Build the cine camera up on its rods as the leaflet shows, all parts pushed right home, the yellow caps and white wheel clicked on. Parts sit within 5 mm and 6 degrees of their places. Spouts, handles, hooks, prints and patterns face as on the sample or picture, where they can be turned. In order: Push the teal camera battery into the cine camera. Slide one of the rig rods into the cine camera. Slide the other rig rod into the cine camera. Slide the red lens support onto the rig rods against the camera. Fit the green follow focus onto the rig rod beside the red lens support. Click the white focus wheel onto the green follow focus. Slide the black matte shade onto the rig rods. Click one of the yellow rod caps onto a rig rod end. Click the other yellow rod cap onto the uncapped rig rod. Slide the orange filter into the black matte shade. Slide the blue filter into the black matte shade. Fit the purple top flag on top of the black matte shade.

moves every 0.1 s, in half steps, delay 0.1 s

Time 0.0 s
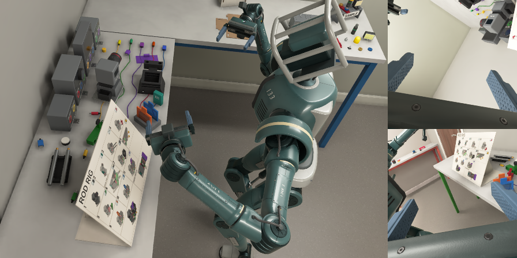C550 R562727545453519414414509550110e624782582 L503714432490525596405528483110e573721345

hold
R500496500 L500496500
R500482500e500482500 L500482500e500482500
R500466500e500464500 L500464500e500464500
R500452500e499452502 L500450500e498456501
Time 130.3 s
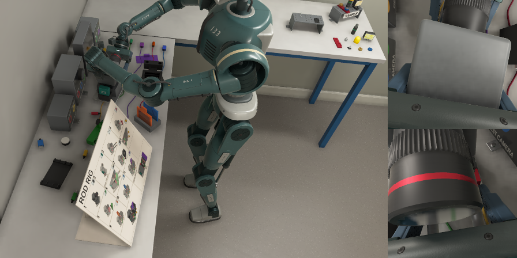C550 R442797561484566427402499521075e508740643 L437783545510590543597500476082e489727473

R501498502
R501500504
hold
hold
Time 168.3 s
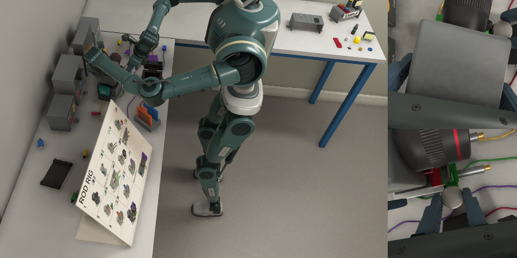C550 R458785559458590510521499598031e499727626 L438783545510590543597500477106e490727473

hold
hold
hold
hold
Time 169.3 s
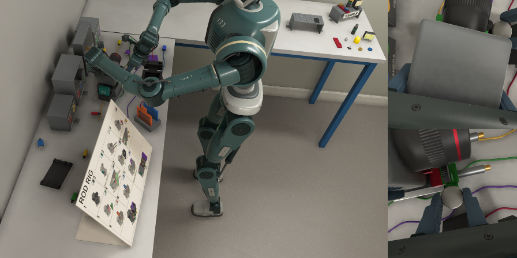C550 R458786559458590510521499598031e499727626 L437783545510590543597500477082e490727473

R500526498 L500508500
R500520500 L500510500
R500514500 L500512500
hold
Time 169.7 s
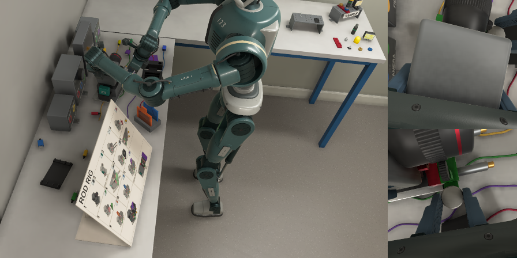C550 R458790559458590510521499598031e500729626 L437783545510590543597500477082e490727473

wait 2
R500502500
R500506500
R500512500
R500516500
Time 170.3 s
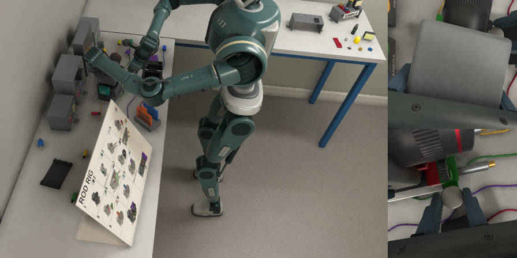C550 R458791559458590510521499598031e500730626 L437783545510590543597500477082e490727474

R500522500
R500524500
R500528500498500496500
R500528500
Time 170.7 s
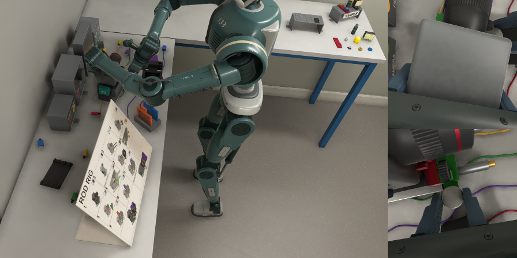C550 R458791559456589510521499598031e500731625 L437783545510590543597500477082e490727474

R500528500
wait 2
R500532500
R498534500
R498536500
R498538500
R500540500
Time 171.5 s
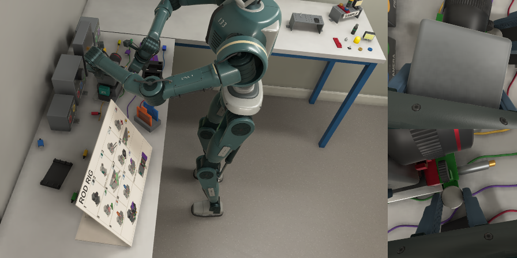C550 R458792559456589510521500598031e501731625 L437783545510590543597500477082e490727474

hold
hold
R500514500500500496500
R500496500500500498513e496490502
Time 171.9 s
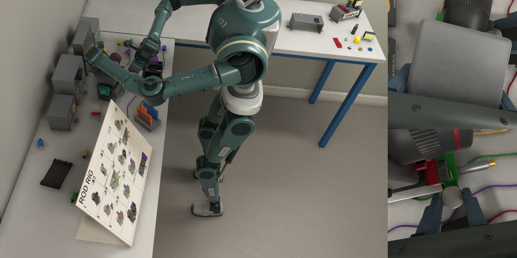C550 R458792559456589510521500598031e501731625 L437783545510590543597500477082e490727474

R500492500500500500500
R498494500
hold
hold
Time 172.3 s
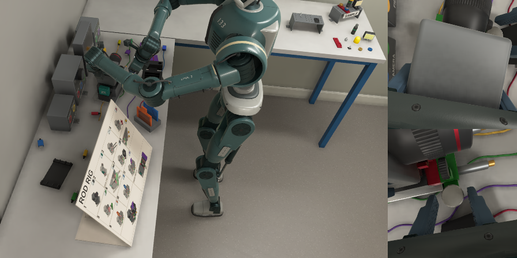C550 R458791559455589510521500598044e500730626 L437783545510590543597500477082e490728473

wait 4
R498502500
hold
R498502500
hold
hold
R502494500
R506486500
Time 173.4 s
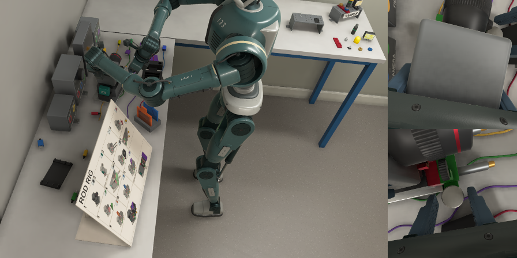C550 R458791559456589510521500598044e500730626 L437783545510590543597500477082e490727473

R512470500500504498500
R518458500498510496540
R520448504498522492540
R524450512496534486540
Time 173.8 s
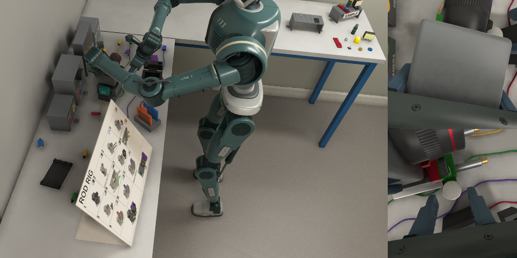C550 R461783559458590511526500597049e500728626 L437783545510590543597500477082e490727473

R526462516492544478540
R528476520488552474540
R532490522486554472539
R536500520480556472500e510504522
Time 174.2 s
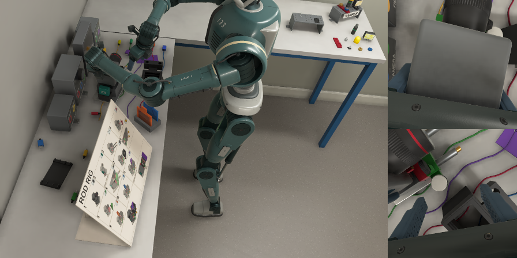C550 R467776563477596516556499583085e499727626 L437783545510590543597500477082e490728473

R540504518476558472500e516498540
R540502518472560474500e526508550
R538504516470558478500
R534504514468556482500
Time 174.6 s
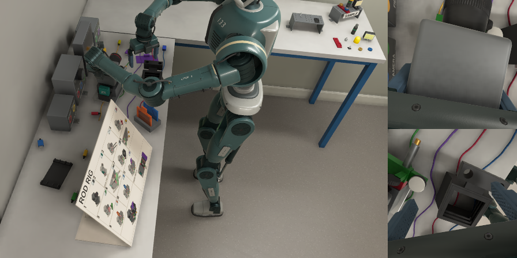C550 R476776566500600503585498552110e502728633 L437783545510590543597500477082e490727473

R532502510466554486500
R530502504464554490500e560536556
R524504498466548494500e560536548
R518506494470540498500e554530540
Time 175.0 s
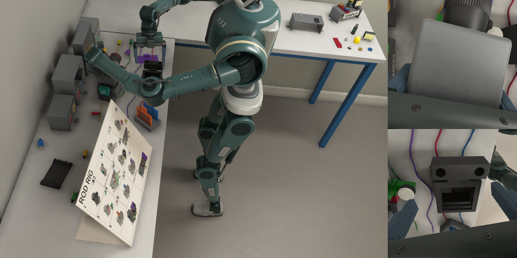C550 R483776568505597477599499516110e513735644 L437783545510590543597500477082e490727473

R510504494478528500500
R506502494486516502500
R502502496494508500500
R500502498498502500500
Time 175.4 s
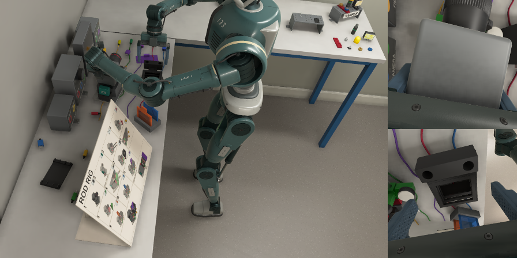C550 R485777566499593463600500498110e522739651 L437783545510590543597500477082e490728473

hold
hold
R498510498
R498522492
R498540484
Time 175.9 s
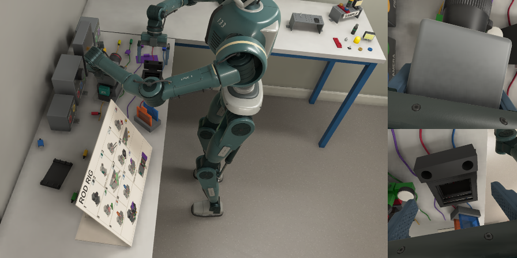C550 R485778566499593463600500497110e522740651 L437783545510590543597500477082e490728473

R498552478
R498560478
R498556478
R498542484
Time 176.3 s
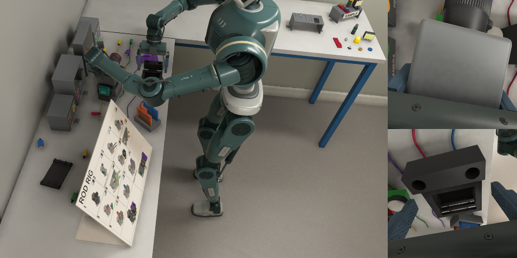C550 R485787562499593463600500498110e522744647 L437783545510590543597500477082e490728473

R500524490
hold
hold
R498500500
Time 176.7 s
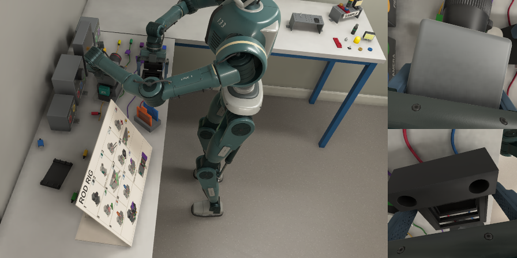C550 R485793560499593463600500498110e523747645 L437783545510590543597500477082e490728473

R498502500500500500467
hold
hold
hold
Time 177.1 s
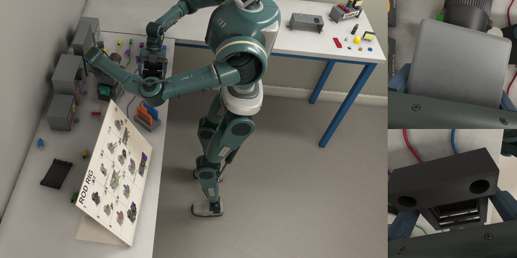C550 R485794560499593463600500498090e523747645 L437783545510590543597500477082e490728473

hold
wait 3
R498494500
R498488500
R498478502500494500500
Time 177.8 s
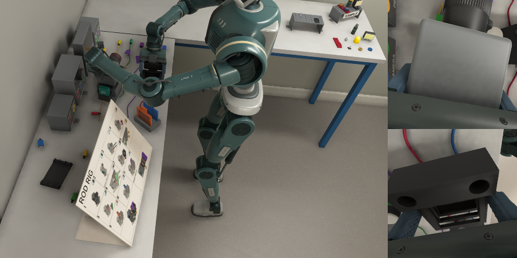C550 R485793560499593463600500498089e523747645 L437783545510590543597500477082e490728473

R500474504500486500500
R500474506500474500500
R500478508500462498500
R500486512502448498500
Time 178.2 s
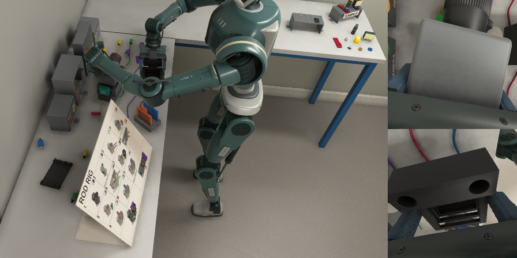C550 R485788560502593463600500508089e521745646 L437783545510590543597500477082e490728473

R500494516502440498500
R500498516500436500500
R500498518500436500500
R500498518502434500500
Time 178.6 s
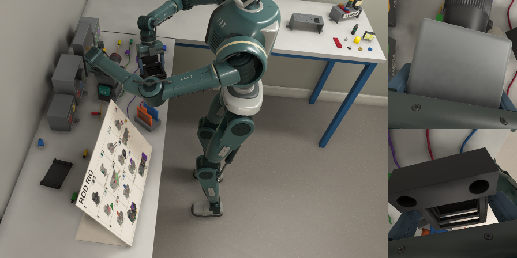C550 R485787563518593468589499547089e516741644 L437783545510590543597500477082e490728473

R500498518502434500500
R500498520502434500500
R498498520502434500500
R496498520502436500500
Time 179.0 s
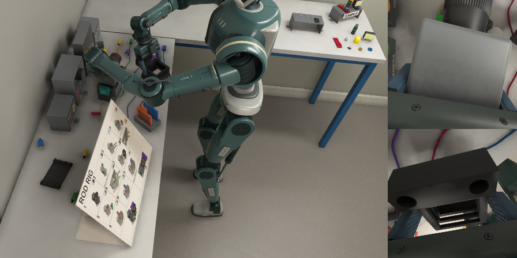C550 R486786567531593481557498582089e511738640 L437783545510590543597500477082e490728473

R496498518500434500500
R498500518500432500500
R498502514500430500500e472466480
R498506510500432500500e472462480
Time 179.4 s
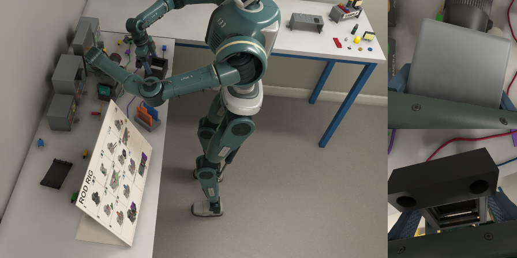C550 R485786571537593498513497599089e507735635 L437783545510590543597500477082e490728473

R498506508500434500500e474458482
R500508508498434498500e478468480
R498508506498434498500
R498508504500436498500e484478480
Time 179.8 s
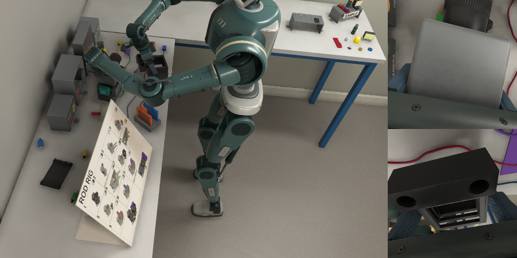C550 R485787573534593517459498591089e501726630 L437783545510590543597500477082e490727473

R498508504500436500500e482470480
R496508504498436500500
R496508504498434498500
R496508504500436498500
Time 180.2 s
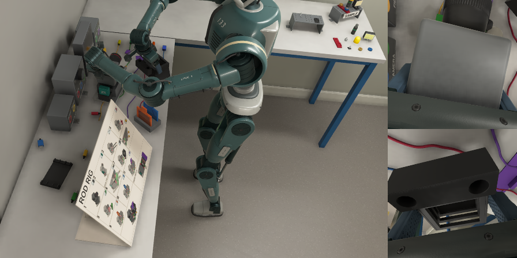C550 R485789574523593530422499563089e498722627 L437783545510590543597500477082e490727473

R496508504500440498500
R496510502500448498500
R496512500500460500500
R496514500500476500500
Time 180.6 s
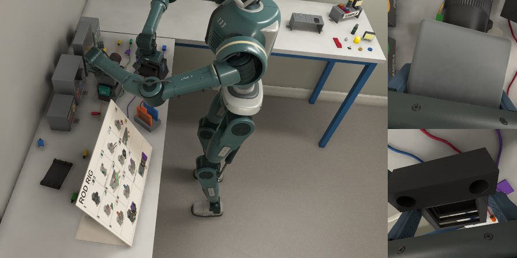C550 R484791575510592537403500526089e497721625 L437783545510590543597500477082e490727473

R498516502500488500500
R498512502
R498508500
hold
